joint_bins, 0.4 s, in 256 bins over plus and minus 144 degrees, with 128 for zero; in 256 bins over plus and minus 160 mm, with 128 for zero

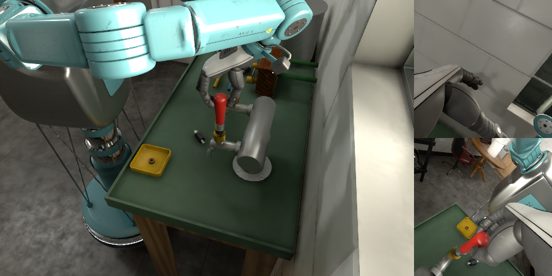R joints 114 34 -112 70 133 -113 -136, 458 -264 298, 0 0 -100, -99 14 0, 22, tips 15 29 124, 23 66 125, 7 66 124. L joints 77 7 -28 123 30 -102 108, 487 -3 551, 36 -86 -35, -92 -38 -1, 96, tips 15 12 123, 21 -106 124, 4 -106 125. Torso joints 336. Base. Camera 453 -746 704, -4 68 -74, 100 4 -2

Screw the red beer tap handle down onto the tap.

131 141 126 138 135 150 163 20 128 129 128 128 127 129 128 126 128 128 128 128 128 128 128 128 255 128 128 128 128 128 128 128 128 128 128 128 128 128
